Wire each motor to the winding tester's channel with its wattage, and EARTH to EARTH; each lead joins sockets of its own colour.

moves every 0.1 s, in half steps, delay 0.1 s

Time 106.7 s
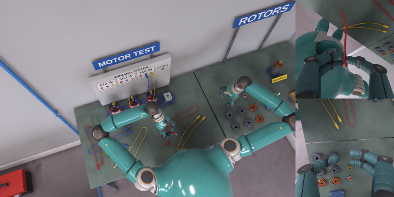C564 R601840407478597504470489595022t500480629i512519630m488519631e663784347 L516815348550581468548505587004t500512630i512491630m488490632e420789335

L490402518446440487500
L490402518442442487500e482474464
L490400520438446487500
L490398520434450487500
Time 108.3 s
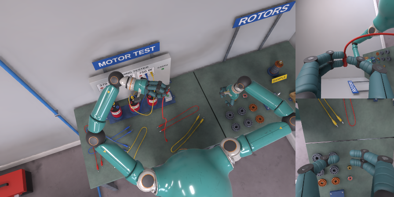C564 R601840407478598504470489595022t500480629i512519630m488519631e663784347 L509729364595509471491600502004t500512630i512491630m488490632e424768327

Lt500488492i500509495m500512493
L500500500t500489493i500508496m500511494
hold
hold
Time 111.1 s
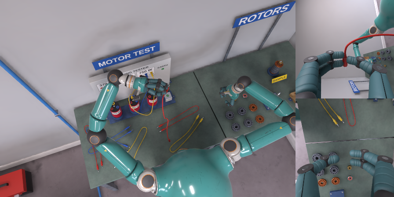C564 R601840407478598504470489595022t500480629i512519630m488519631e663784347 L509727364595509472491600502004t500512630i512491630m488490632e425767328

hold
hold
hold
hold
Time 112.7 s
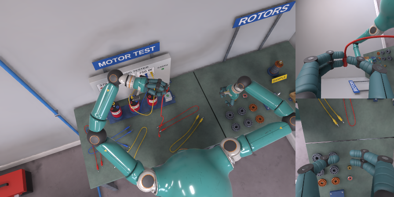C564 R601840407478598504470489595022t500480629i512519630m488519631e663784347 L509727364595509472491600502004t500512630i512491630m488490632e425767328

L500510500
L500520500
L500532500
L500542500
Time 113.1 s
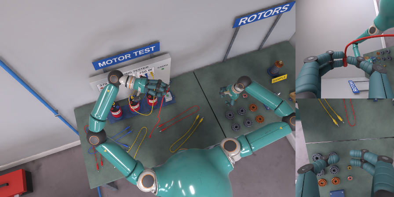C564 R601840407478598504470489595022t500480629i512519630m488519631e663784347 L509729364595509472491600502004t500512630i512491630m488490632e424768328

L500544500
L500542500
L500542500
L500544500
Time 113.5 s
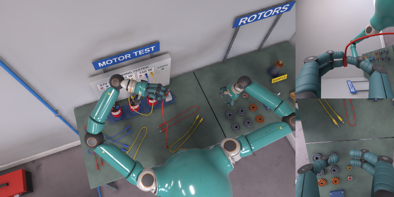C564 R601840407478598504470489595022t500480629i512519630m488519631e663784347 L509739364595509472491600502004t500512630i512491630m488490632e420773326

L498544504
L496544508
L494550514
L490558522
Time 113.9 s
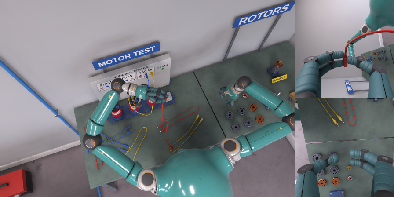C564 R601840407478598504470489595022t500480629i512519630m488519631e663784347 L508748365595509472491600502004t500512630i512491630m488490632e417778325

L480568538500496506500
L471576554502490512500e494516500
L467582564504484520500e496506496
L465586568506478524500
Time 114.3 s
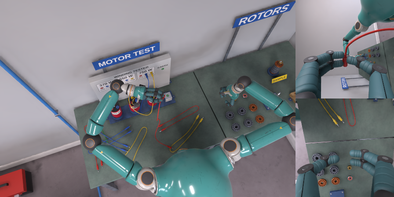C564 R601840407478598504470489595022t500480629i512519630m488519631e663784347 L504763373596513475487599502004t500512630i512491630m488490632e415783326

L465584568506474528500t500488492i500509495m500512493
L465584570506472530500t500486491i500510494m500513492
L465584570506470530500t500485490i500511494m500514492
L465586568506468530500i500512493m500515491
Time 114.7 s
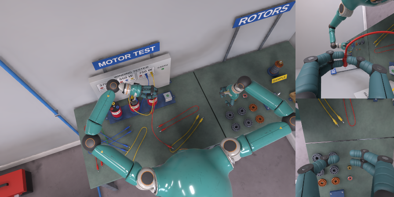C564 R601840407478598504470489595022t500480629i512519630m488519631e663784347 L496784390594535496465594502004t500512630i512491630m488490632e414784325

L465584568508468530500t500484489
L467584568508470530500
L467586568506470530500
L467586570506470528500
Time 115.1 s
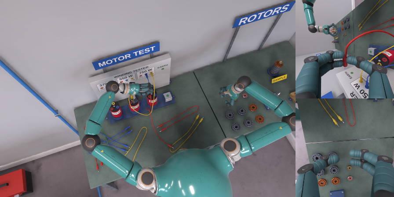C564 R601840407478598504470489595022t500480629i512519630m488519631e663784347 L489801404584552516447585497004t500512630i512492630m488490632e414784325

L467582572508470526500e510496512
L467578574508472522500e516496522
L471564572506480518500
L475550566502486512500
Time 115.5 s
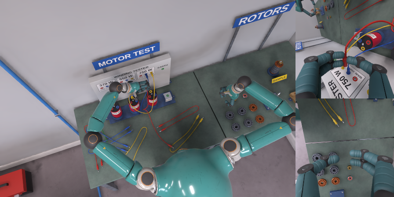C564 R601840407478598504470489595022t500480629i512519630m488519631e663784347 L481819420567565535434574488004t500512630i512492630m488490632e416784329

L484532546502492506500
L490514526t500486491i500510494m500514492
L494506514t500488493i500508496m500511494
L498504508
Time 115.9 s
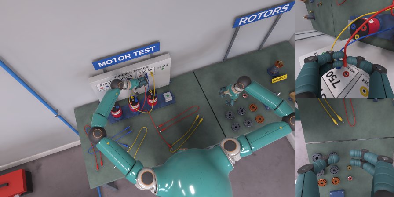C564 R601840407478598504470490595022t500480629i512519630m488519631e663784347 L477827430561568540431570485004t500512630i512492630m488490632e420786335

L500502504
L500500502
hold
hold
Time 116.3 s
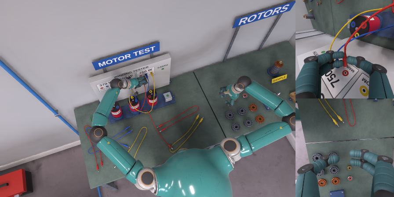C564 R601840407478598504470489595022t500480629i512519630m488519631e663784347 L476828432561568540431570485004t500512630i512491631m488490632e421787336

hold
hold
hold
L498500500
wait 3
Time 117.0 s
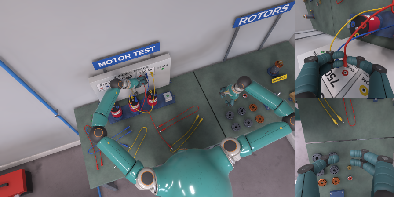C564 R601840407478598504470489595022t500480629i512519630m488519631e663784347 L476828432561568540431570485004t500512630i512491631m488490632e421787336

L498500506498500500500
L496498512496502500500
L496498514
L496498514
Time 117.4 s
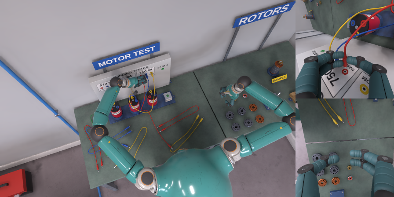C564 R601840407478598504470489595022t500480629i512519630m488519631e663784347 L476827433561569539430570484004t500512630i512491631m488490632e422787337

L494500514500500498500
L496500514
L496500512
L496500512
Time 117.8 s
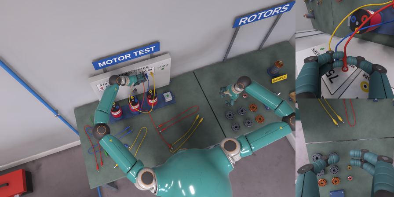C564 R601840407478598504470489595022t500480629i512519630m488519631e663784347 L475827436562569538431571484004t500512630i512491631m488490632e424789340

L496500512
L496500512t500488492i500509495m500512493
Lt500486491i500510494m500513492
Lt500485489i500511493m500515491
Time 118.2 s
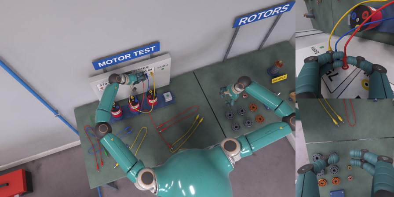C564 R601840407478598504470489595022t500480629i512519630m488519631e663784347 L474827438562569538431571484004t500512630i512491631m488490632e426789342

Lt500484489i500512493
hold
L498500504
L496500508
L494500514
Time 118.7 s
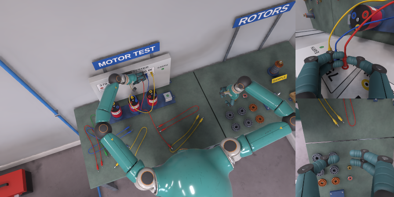C564 R601840407478598504470489595022t500480629i512519630m488519631e663784347 L474827438562569538431571484004t500512630i512492630m488490632e426789342

L492500516
L492500518
L494500516
L492498516
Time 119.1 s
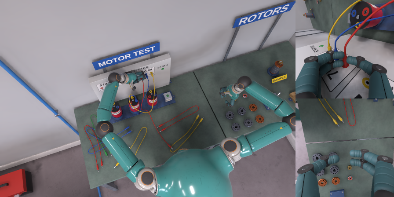C564 R601840406478598504470489595022t500480629i512519630m488519631e663784347 L474828440562569538431571485004t500512630i512492630m488491632e428790344

hold
hold
L494498508
L496498500
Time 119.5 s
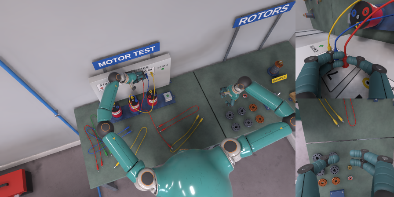C564 R601840406478597504470489595022t500480629i512519630m488519631e663784347 L474828440562569537431571484004t500512630i512492630m488491632e428790344

L498498498
L498498496
hold
hold
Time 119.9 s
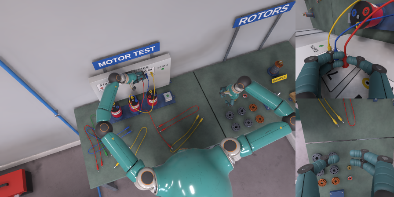C564 R601840407478598504470489595022t500480629i512519630m488519631e663784347 L474828440562569539431571484004t500512630i512492630m488490632e427790343

hold
Lt500486490i500510494m500514492
L498498500t500493494i500503497m500506495
L496496496t500502498i500495499m500497498
L494492492t500502499i500496500
L490484484t500509500i500489501m500490499
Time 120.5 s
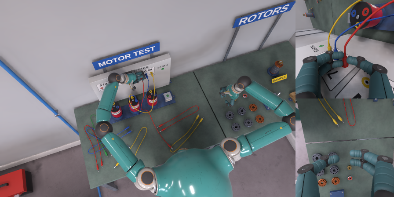C564 R601840407478598504470489595022t500480629i512519630m488519631e663784347 L473827439562569539431571484006t500513629i512489630m488489631e427790343

L486480476t500508501i500492501m500491500
L482474464500502502500t500505500m500494500
L484470452502506504500t500501500
L501474434508518514500
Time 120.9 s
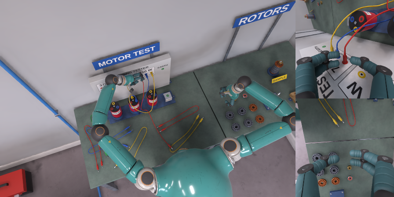C564 R601840407478598504470489595022t500480629i512519630m488519631e663784347 L470822433561569538430570485022t500520629i512481631m488481630e423787338

L519486418516532524500
L537498410520544532500
L547510408522550534500
L551514411522556536500
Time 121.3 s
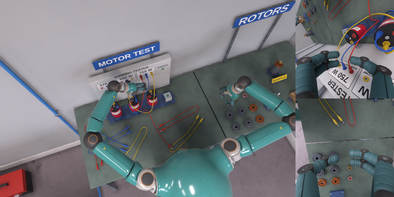C564 R601840407478597504470489595022t500480629i512519630m488519631e663784347 L476821412555577531417552518022t500520629i512481631m488481630e415781325

L551520413520560534500
L551524415518562534500e502482490
L547528416518564532500
L545532420516568530500
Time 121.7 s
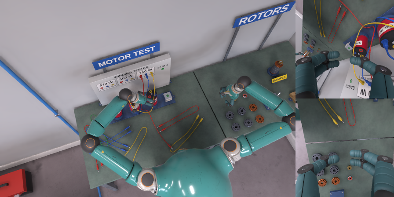C564 R601840407478598504470490595022t500480629i512519630m488519631e663784347 L487826393546587520425525562022t500520629i512481631m488481630e415778322

L545538424514570528500
L543542426512570526500
L543546426510570522500
L543552430508572520500e520502530
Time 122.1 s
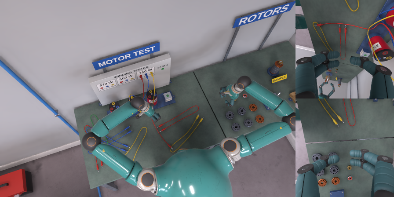C564 R601840407478598504470489595022t500480629i512519630m488519631e663784347 L495834379536593509459507591022t500520629i512481631m488481630e416778324

L539556434506572520500e526504538
L539560436504572516500e530512544
L539566438502572514500e533518550
L539570436500572512500e539528556
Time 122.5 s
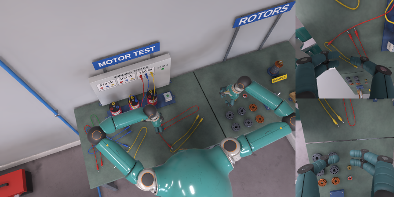C564 R601840407478598504470489595022t500480629i512519630m488519631e663784347 L503847364524597496512501599022t500520629i512481631m488481630e421779332

L539570436498572510500e547528558
L539574434496568506500
L537576436494564504500
L529576448494554504500
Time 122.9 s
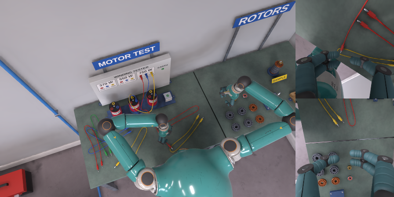C564 R601840407478598504470489595022t500480629i512519630m488519631e663784347 L512865348511598483565506576022t500520629i512481631m488481630e434788348

L520572464496542502500
L510554482498524500500
L504534494
L500518500
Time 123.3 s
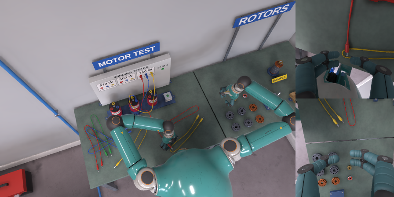C564 R601840407478598504470490595022t500480629i512519630m488519631e663784347 L515876343506598479579508561022t500520629i512481631m488481630e440796353

L500510500500500500500
hold
hold
hold
L498504502
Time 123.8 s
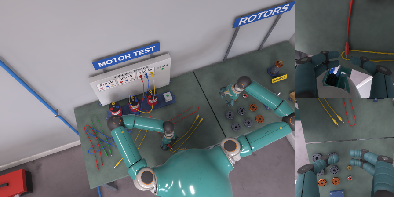C564 R601840407478598504470489595022t500480629i512519630m488519631e663784347 L515878343506598479579508560022t500520629i512481631m488481630e440798354

L498512504498498500500
L498520508498496500500
L496524512
L496528510500498500500
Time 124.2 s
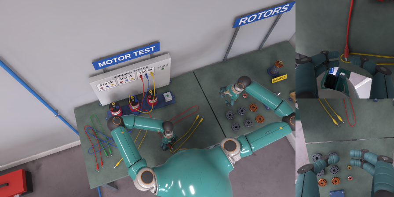C564 R601840407478598504470489595022t500480629i512519630m488519631e663784347 L514881344506597478578509562022t500520629i512481631m488481630e440800354

L498530504
L502528498
L504522496
L504516496
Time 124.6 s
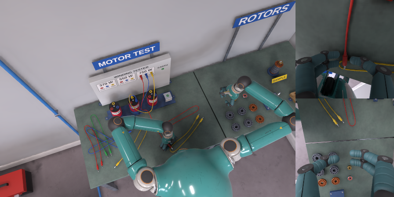C564 R601840407478598504470489595022t500480629i512519630m488519631e663784347 L514887344506597478578509562022t500520629i512481631m488481630e440804355

L502510496
L502508496
L500506498t500501501
hold
L498504500t500502502
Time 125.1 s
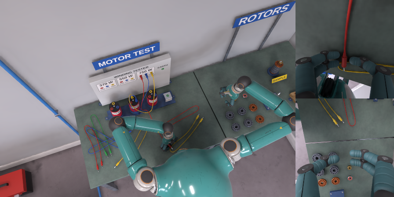C564 R601840407478598504470489595022t500480629i512519630m488519631e663784347 L515888344506597479578509562021t500519628i512481629m488481630e441805355

Lt500496501i500504501m500505500
hold
L498502500i500504501
Lt500498501i500504501m500505500
Lt500498501i500504501
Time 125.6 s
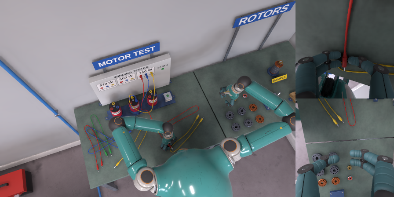C564 R601840407478598504470489595022t500480629i512519630m488519631e663784347 L515888344506597478578509562013t500515629i512485630m488486630e440805355

L500504500t500497501i500504501m500505501
Lt500497500i500504500m500505500
L498504500t500502500i500504501m500499500
Li500501501
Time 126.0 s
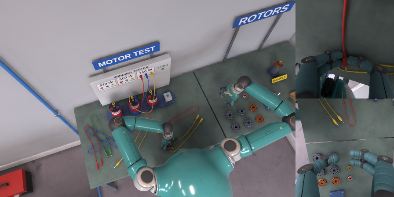C564 R601840407478598504470489595022t500480629i512519630m488519631e663784347 L515888344506597479578509562008t500513629i512488630m488489631e440805355

L498502500t500497499i500501500m500504498
Lt500493497i500502499m500507497
Lt500490495i500504498m500509496
L500502500i500505498
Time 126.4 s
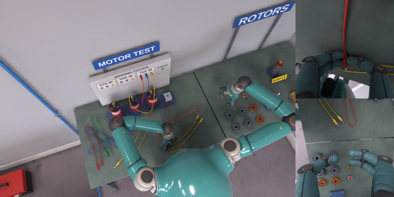C564 R601840407478598504470489595022t500480629i512519630m488519631e663784347 L514888344506597478578509562006t500513629i512490629m488490630e440805355

Li500506498
L500502500m500508496
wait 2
Lt500494497i500505498m500507497
Lt500498499i500500499m500501499
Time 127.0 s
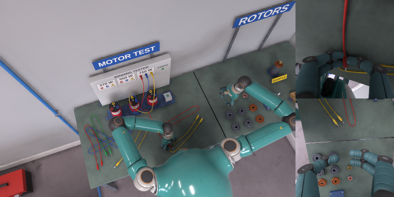C564 R601840407478598504470489595022t500480629i512519630m488519631e663784347 L514888344506597478578509562005t500512628i512490629m488490630e440805355

Lt500504501i500495501m500495500
Lt500506501i500493501m500493500
Lt500506501i500493502m500494500
Lt500505501i500494502
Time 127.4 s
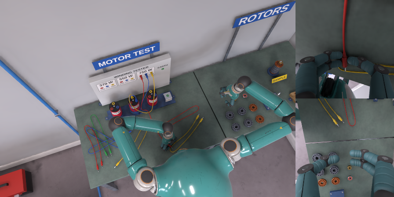C564 R601840407478598504470489595022t500480629i512519630m488519631e663784347 L514888344506597478578509562013t500515628i512486629m488485630e440805355

Lt500504501i500495502m500499500
Lt500503502
L500500500t500503502
L498498500
L498498502i500498502
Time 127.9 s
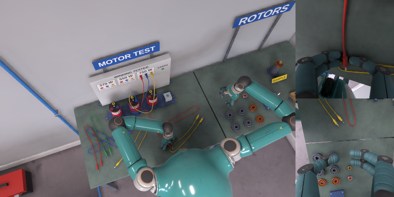C564 R601840407478598504470489595022t500480629i512519630m488519631e663784347 L515888344506597478578509562019t500519629i512482630m488483630e440805355

Lt500501501i500499501
Li500501500
L500500500t500495500i500505499m500504500
Lt500494499i500506499m500505500
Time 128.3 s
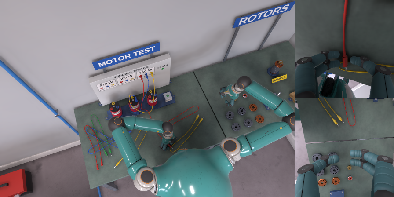C564 R601840407478598504470489595022t500480629i512519630m488519631e663784347 L514888345506597478578509562021t500520630i512481631m488483630e440805355

Li500506499m500505500
Lt500496500i500505500m500505500
Lt500497500i500505500m500505500
Lt500497500i500505500m500505500
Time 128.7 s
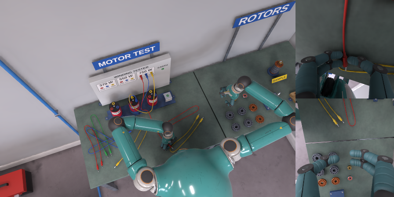C564 R601840407478598504470489595022t500480629i512519630m488519631e663784347 L514888345506597478578509562009t500514630i512488631m488489631e440805355

Lt500501500i500505500m500499500
Lt500498498i500502499m500502499
Lt500493496i500505497m500506497
Lt500489494i500507496m500509496
